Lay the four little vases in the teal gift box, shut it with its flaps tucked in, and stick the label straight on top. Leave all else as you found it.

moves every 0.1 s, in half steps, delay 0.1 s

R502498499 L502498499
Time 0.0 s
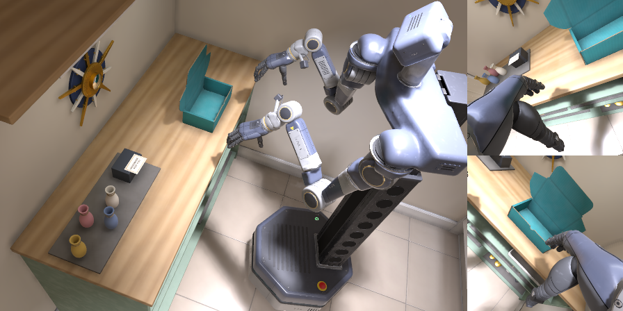C551 R575759555500600500400500505096t515488623i521606624m504606625r487607622l472604602e648766545 L551776484500600500600500495096t515512623i521394624m504394625r487393622l472396602e613769428

R502504499e500506500 L502504499
R503518498e500520500 L502518499e500520500
R502532496e500534500 L502534496e500534500
R501538497e499540503 L502538496e500540500
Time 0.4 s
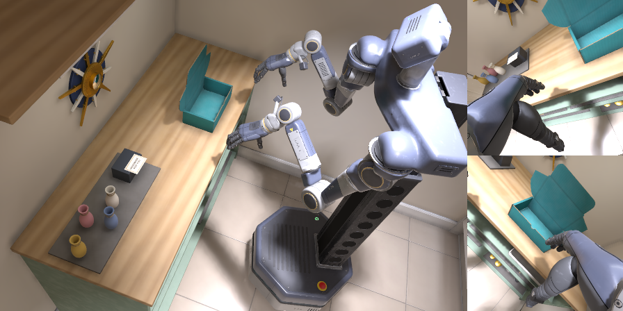C551 R575762555500600500400500505096t515488623i521606624m504606625r487607622l472604602e648768545 L551779484500600500600500495096t515512623i521394624m504394625r487393622l472396602e613770428

R502532499e499534503 L501530497e498534501
R503516498e499520503 L502516499e498520501
Re499506503 L502504499
hold
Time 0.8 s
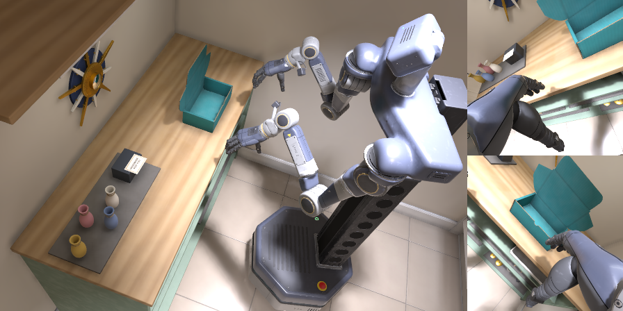C551 R575767555500600500400500505096t515488623i521606624m504606625r487607622l472604602e648775546 L551785484500600500600500495096t515512623i521394624m504394625r487393622l472396602e613778428

hold
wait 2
R502500499 Li499500500m500508500r500502501
Li497500500m500530494r500525500l501510505
Li495500500m501553474r501555484l504540505
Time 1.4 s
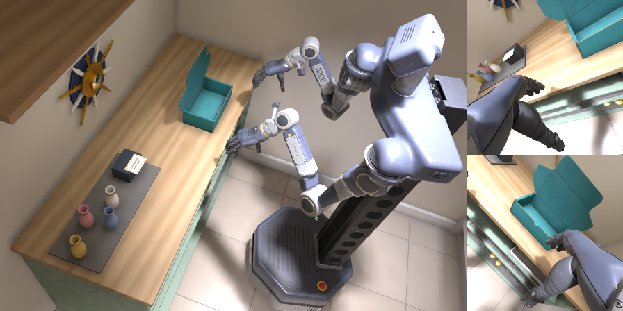C551 R575767555500600500400500505096t515488623i521606624m504606625r487607622l472604602e648775546 L551785484500600500600500495096t515512623i521394624m504399625r487395622l472396602e613778428

Li495500500m502552453r502560458l507562484
Lm502531457r502539446l506552457
Lm501510475r502514465l503525456
Lm501501492l500503472
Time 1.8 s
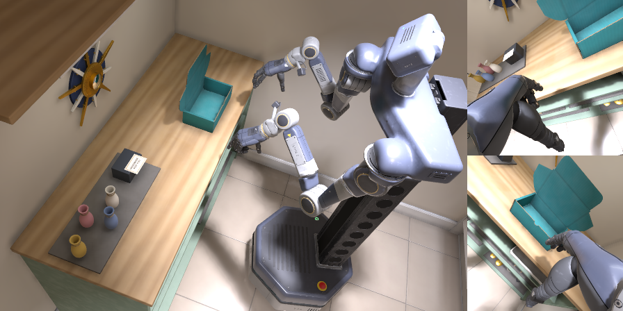C551 R575767555500600500400500505096t515488623i521606624m504606625r487607622l472604602e648775545 L551785484500600500600500495072t515512623i515395624m506456579r489460575l479462577e613778428

Lr500500498l500500493
Lm500500499r500499496l500500496
hold
Lr500500498
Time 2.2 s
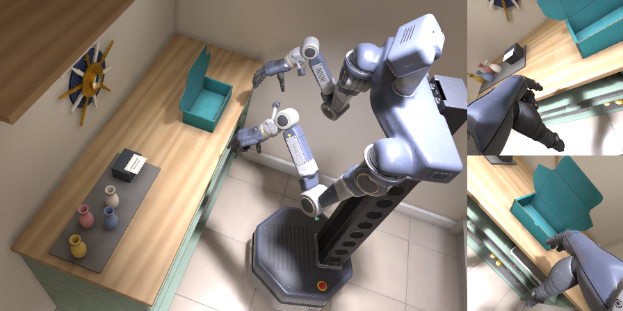C551 R575767555500600500400500505096t515488623i521606624m504606625r487607622l472604602e648775545 L551785484500600500600500495072t515512623i515395624m506456575r490460568l478462561e613778428

Lr500500499
B506502494
B517507483
B531513470
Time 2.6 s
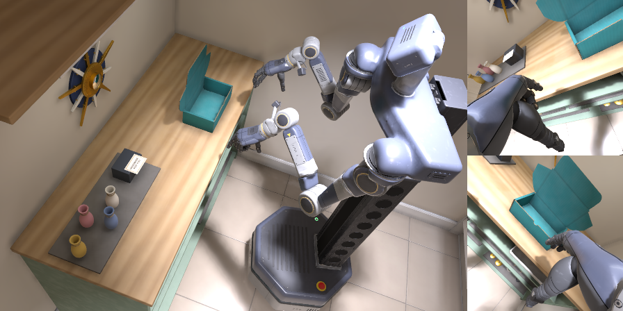C551 R575767556500600500400500507096t515488623i521606624m504606625r487607622l472604602e647775545 L551784485500600500600500493072t515512623i515395624m506456575r490460567l478461560e612778428

B542517460
B550520453
B552520451
B548519453
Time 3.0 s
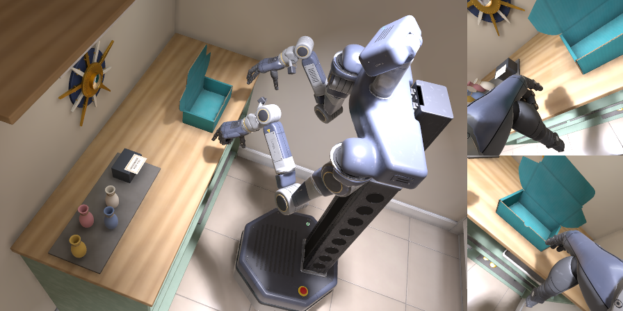C551 R567767559500600500402500519096t515488623i521606624m504606625r487607622l472604602e639775540 L534785491500600500598500481072t515512623i515395624m506456575r490460567l478461560e591778428

B541516459
B530512470
B517506483
hold
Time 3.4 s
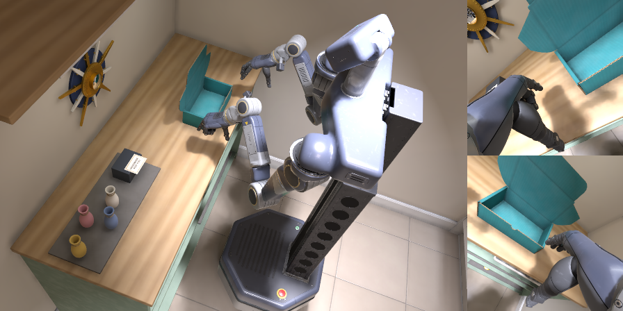C551 R561768563500600500405500530096t515488623i521606624m504606625r487607622l472604602e630776535 L520785500500600500595499470072t515512623i515395624m506456575r490460567l478461560e568778430

hold
hold
hold
hold
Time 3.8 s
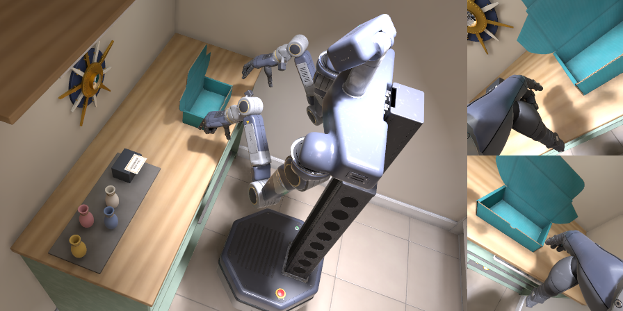C551 R563767563500600500405500530096t515488623i521606624m504606625r487607622l472604602e630776535 L522784501500600500595500470072t515512623i515395624m506456575r490460567l478461560e567778431

hold
hold
hold
L503498498
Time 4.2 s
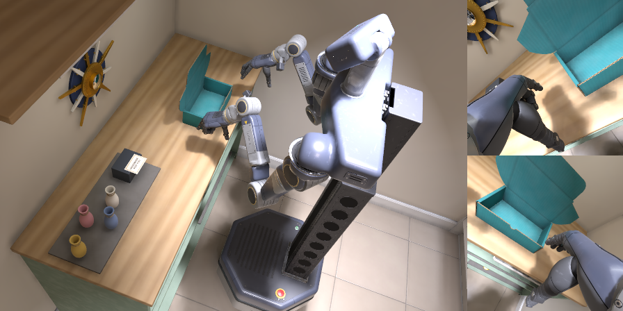C551 R562767563500600500405500530096t515488623i521606624m504606625r487607622l472604602e630775536 L521785500500600500595500470072t515512623i515395624m506456575r490460567l478461560e567778431

hold
hold
hold
hold
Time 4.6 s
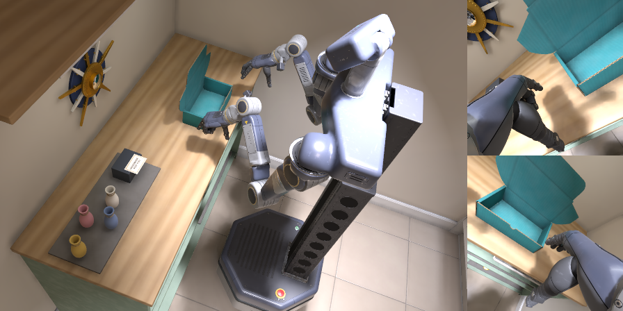C551 R562767563500600500405500530096t515488623i521606624m504606625r487607622l472604602e630775535 L521785500500600500595500470072t515512623i515395624m506456575r490460567l478461560e567778431

hold
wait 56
R500498500t500501501i500499501m500498500r500498500l500499501 L492496481504498499500t500498500i500504501
R498498501501500502500t500510501i500490501m500490500r500490500l500493504 L480492463510494500500t500490502i500516502
R496498505502498503500t500511501i500487501m500488500r500488500l500492504 L467488438517490503500t500487501i500517501
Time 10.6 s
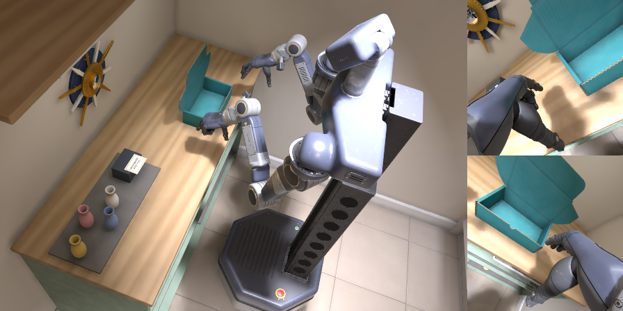C551 R562767564500600500405500530096t515489623i521604625m504605625r487605622l472604603e630775536 L519784498500600502596500471069t515511623i515397624m506456575r490460567l478461560e567778430

R494498509501498504500t500515501i500487500m500488500r500488500l501492504 L456484417521488503500t500485501i500513501
R491496516502498506500t500513500i500488500m500488500r500488500l501491504 L450482408524486503500t500489500i500510500
R489496519503496508500t500513500i500488500m500488500r500488500l500492503 L451482405525486505500t500489500i500505500
R488496525501496509500t500512500i500487500m500488500r500488500l500490502 L449482404525486505500t500495500
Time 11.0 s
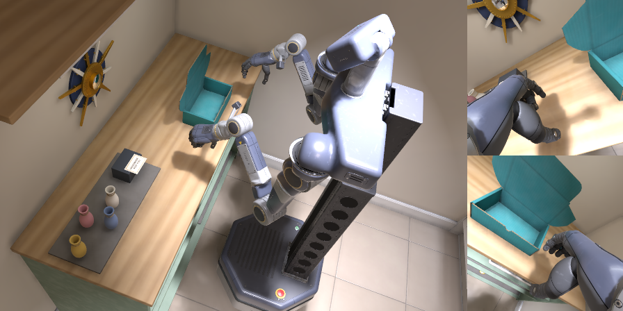C551 R560767567496600501404496529067t515506624i521587625m504589625r488589622l473592608e630775536 L509781481497598518598507481043t515494625i515416626m506456575r490460567l478461560e572781419

R485496527502496511500t500512500i500488500m500488500r500488500l500487501 L448482405526484502500t500496500i500502500
R484496530502494511500t500510500i500488500m500488500r500488500l500489500e492500506 L449482407526484502500t500497500i500505500m500500499r500500499
R484496530502494511500t500509500i500489500m500488500r500488500l500490499e485502503 L449482407525484505500t500485498i501517498m500500497r500500497l501499498
R484496530502496511500t500509500i500495500m500495500r500495500l500490500e488500503 L449484407525486505500t500497500i500503500m500500499r500500499l501500500
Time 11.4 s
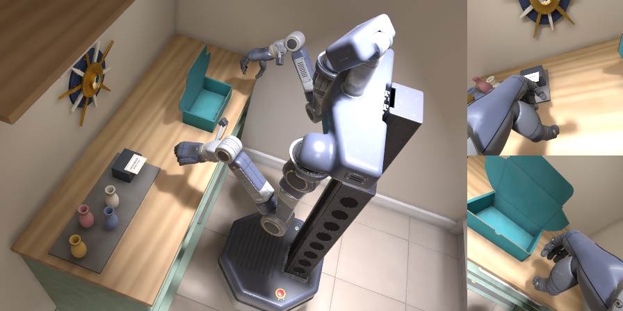C551 R556767574489599502404489525038t515520624i521572625m504574625r488574622l472578610e629775538 L497777461492593537599511494035t515488625i515420626m506456574r490460566l478461560e579782411

R484496530502496511500t500502500i500497500m500495500r500495500l500496500e496498508 L451484405524486503500t500502500i500495500m500500501r500500501
R484496530503496512500t500503500i500499500m500497500l500496500 L451484405524484503500l500500501
R484496530503496512500t500503499i500497499m500498499l500498500 L450484408525484505500
R484494530503496512500t501515496i500491498m500496499 L450484408527486504500
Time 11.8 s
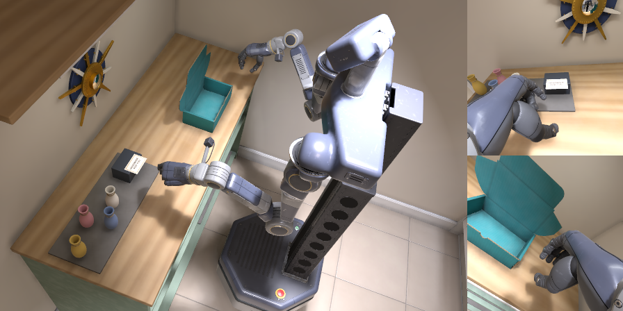C551 R552766581480598503404480521027t515525624i521567625m504567625r488567622l472570609e627774539 L486773441484584552599514508034t515487624i515419625m506456574r490460566l479461560e581782410

R482494531502494511500t500504500i500498500m500499500 L450484408526486502500
R482496531502494511500t501510497i500495499m500496499 L450484408524484503500
R484496530503496512500t499493502i500505501m500501501 L450484408525484505500
R484496530503496512500 L450484408525486505500
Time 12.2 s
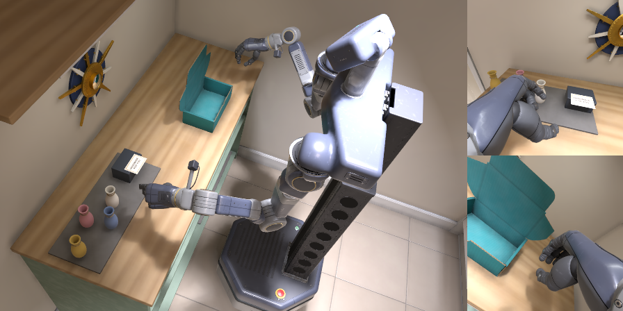C551 R547765588472596503406472517013t516535622i521561624m504564624r488567622l472569609e627773542 L474769421475572565597514522035t515488624i515419625m506456574r490460566l479461560e573782413

R484496530502496511500m500502501 L452484407524486503500
R484496530502496511500 L450484408526484502500
R486496529504496509500 L449488411527484504500
R486496526504496509500 L455502427527484504500
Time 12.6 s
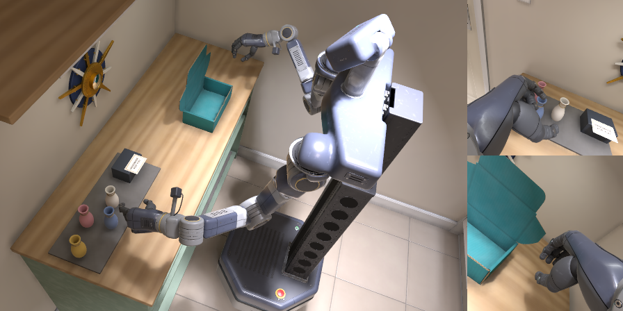C551 R543764595464593504408464513024t515527624i521566625m504566626r488567622l472569609e626771545 L462765401466557575593510535035t515488624i515419625m506456574r490460566l479461560e559779412

R488496522501496509500 L460520445529482504500
R492498517502498506500 L469540472529480504500
R495498513502498506500 L478554496527482504500
R497498509 L488550508521486503500
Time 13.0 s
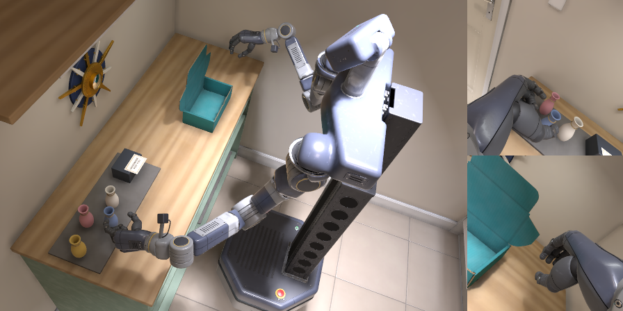C551 R540764600459591505409459510024t515527624i521566625m504566626r488567622l472569609e625770548 L453771392454539580588504548035t515488624i515419625m506456574r490460566l479461560e554777411

L496534508514490503500
R501498502 L499516506
L500504500502498499500
hold
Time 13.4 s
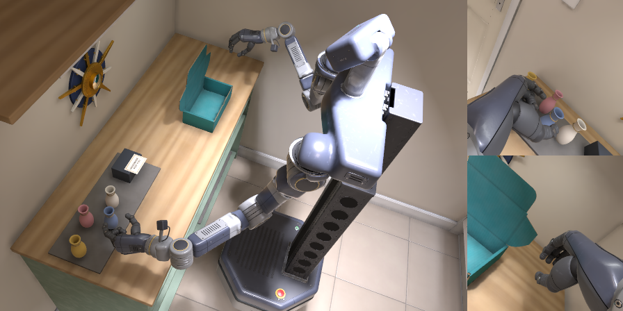C551 R539764601458591504410458510024t515527624i521566625m504566626r488567622l472569609e624770549 L451776393449531580585500553035t515488624i515419625m506456574r490460566l479461560e559779413

hold
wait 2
R502498496
R504498495 L504498499
hold
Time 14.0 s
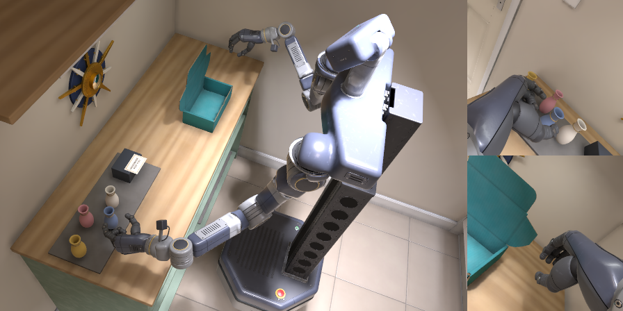C551 R539764601458591504410458510024t515527624i521566625m504566626r488567622l472569609e624770549 L451776393449531580585500553035t515488624i515419625m506456574r490460566l479461560e559779413

L502498499
hold
hold
L496506505t500494500i500505500
R502498499 L489512512
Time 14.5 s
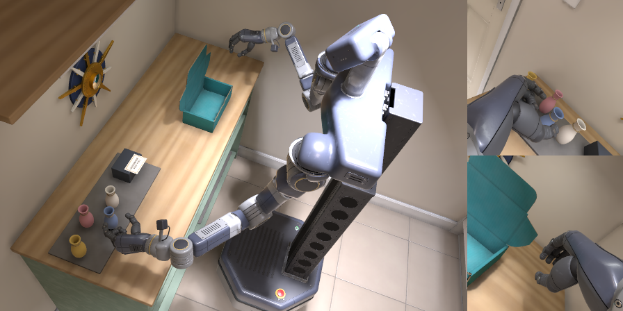C551 R540764601458591504410458510024t515527624i521566625m504566626r488567622l472569609e625770548 L451776394449531580584500554035t515488624i515419625m506456574r490460566l479461560e559779413

L480518523t500494500i500505500
L472524533t500496500i500505500
L473524535t500496500i500505500
L479520529i500504500
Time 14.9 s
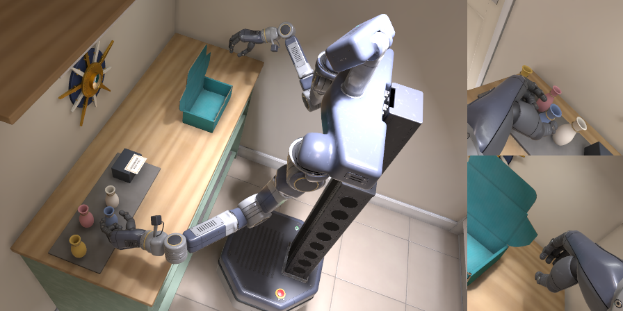C551 R540764601458591504410458510024t515527624i521566625m504566626r488567622l472569609e625770549 L446781400450531581585500553025t515481624i515425625m506456574r490460566l479461560e559779414

L487514521t500496500i500504500
L493508512t500496500i500504500
L498504504t499496500i499504500
L500500500t499496500i499504500
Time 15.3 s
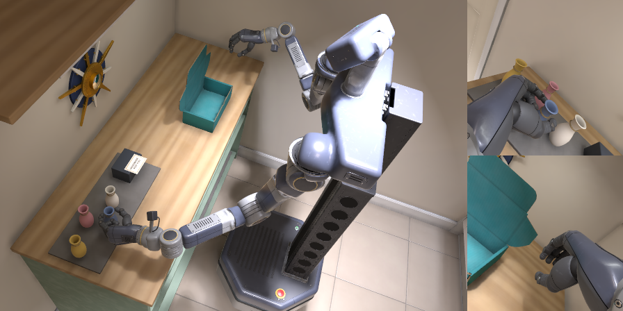C551 R540764601458591504410458510024t515527624i521566625m504566626r488567622l472569609e625770549 L443784404449531580585500553018t516477625i516430625m506456574r490460566l479461560e558779415

Lt500495500i500505500
Lt500495500i500505500
Lt500495500i500505500
Lt500495500i500501500
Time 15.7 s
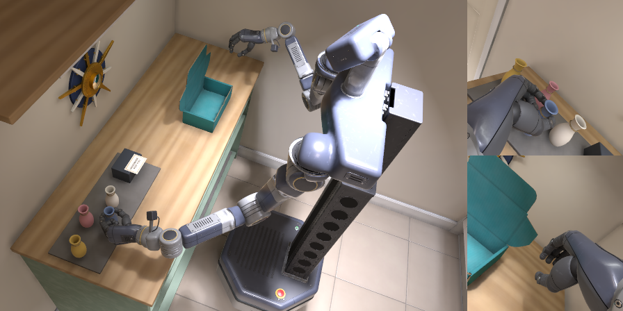C551 R540764601458591504410458510024t515527624i521566625m504566626r488567622l472569609e625770548 L443784404449531580585500553011t515472625i515435626m506456574r490460566l479461560e558779415

Lt500493498i501508498m500500499r500500499l500500499
L502498499t501486495i502515495m500500497r500500497l500500497
L502486499t502481493i504522492l501500497
L502468499501502502500t503480493m500500497r500500497
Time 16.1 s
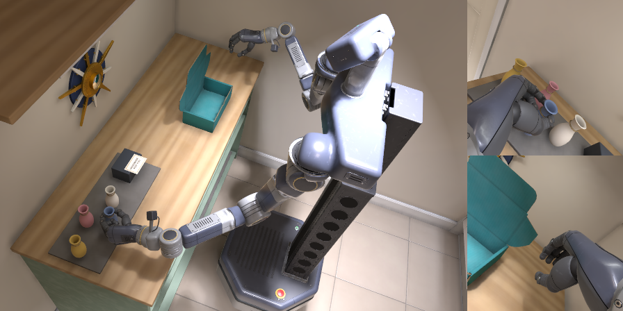C551 R540764601458591504410458510024t515527624i521566625m504566626r488567622l472569609e625770548 L443784404449531580585500553008t515469624i515436625m506456573r490460564l478461558e558779415

L504442495498504504500t503479493i504521492m500500497r500500497l501499497e482494505
L508420487493508507500t503478492i503522491m500500497
L514404481489514512500t503476491i503525490m500500497r500500497
L519402478485520517500t504474490i504526489m500500497r500500497l500500498
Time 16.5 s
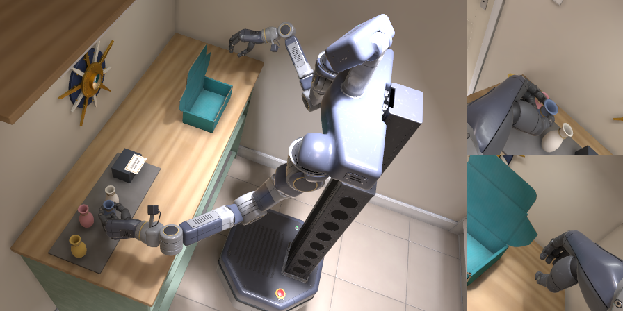C551 R540764601458591504410458510024t515527624i521566625m504566626r488567622l472569609e625770549 L444770403452532582587505549007t515469624i516437625m506456569r490460561l479460555e555777415

L528418495482522520500m500500497l500500498
L539442522482524520500m500500497r500499497l500500498
L549472551482526520500
L558496572483526521500t503474490m500500497l500499499
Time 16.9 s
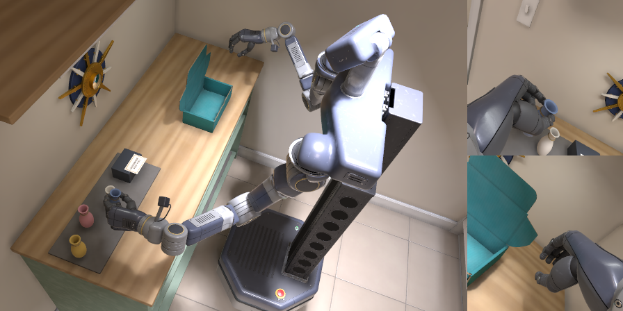C551 R540764601458591504410458510024t515527624i521566625m504566626r488567622l472569609e625770549 L451754404461537584592524532007t516469624i515438625m507456565r490459558l479460552e549775413

L563506583483524521500
L563508583483524521500m500499498r499499499l500499499
L563508583482526520500
L562508584482526520500
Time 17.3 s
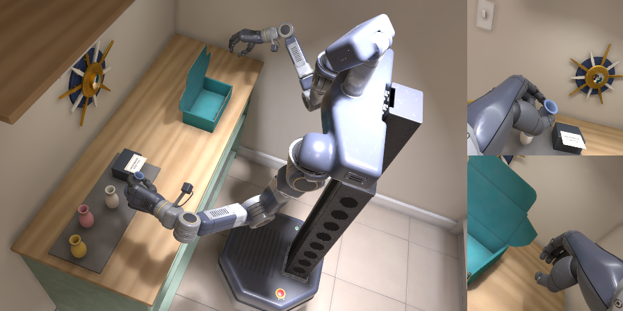C551 R540764601458591504410458510024t515527624i521566625m504566626r488567622l472569609e625770549 L465756423471544585591541510007t516469624i515438625m507456563r490459557l478459551e562780414

L562508584481524522500t502474490r500498499l500499500
L563508583483524521500
L564508584482524520500
L563508586482526520500
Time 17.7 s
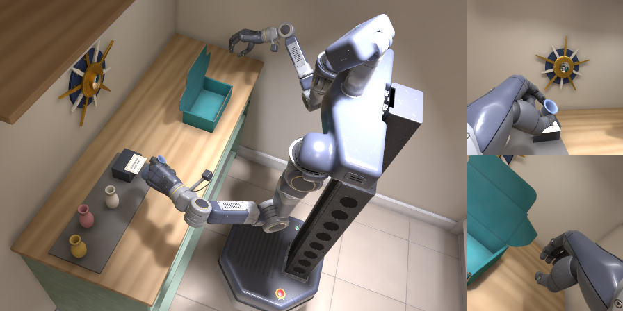C551 R540764601458591504410458510024t515527624i521566625m504566626r488567622l472569609e625770549 L479758442479553582583555487007t516469624i515438625m507455562r490457556l478458551e575782413

L562508584482526520500
L563508583482524520500
L564510584482524520500
L560508585482524520500
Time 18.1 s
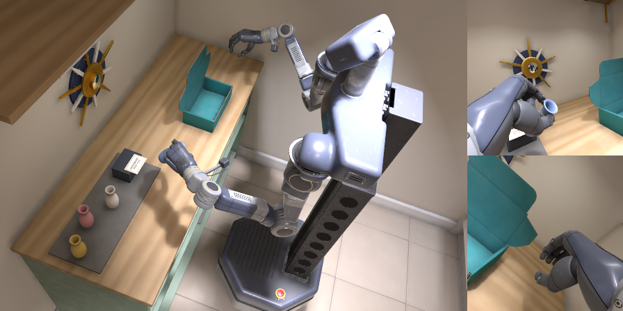C551 R540764601458591504410458510024t515527624i521566625m504566626r488567622l472569609e625770549 L493761461485562577569562463007t516469624i515438625m507455562r490457556l478458551e584783409

L557508587483524521500
L554510591481524522500
L550510592482524520500
L546510592482524520500
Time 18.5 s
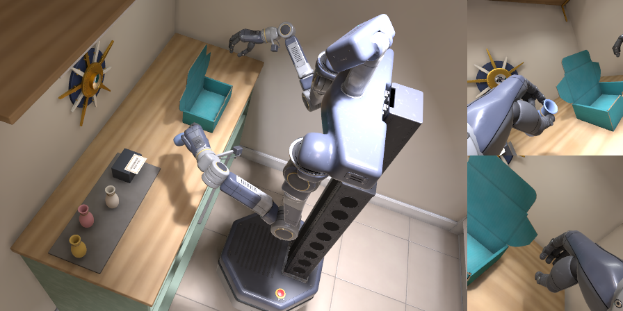C551 R540764601458591504410458510024t515527624i521566625m504566626r488567622l472569609e625770549 L506764482488570570550565443007t516469624i515438625m507455562r490457556l478458551e586782407

L541510596482524520500
L537510598482524520500
L534512600483522518500
L530512601483522518500
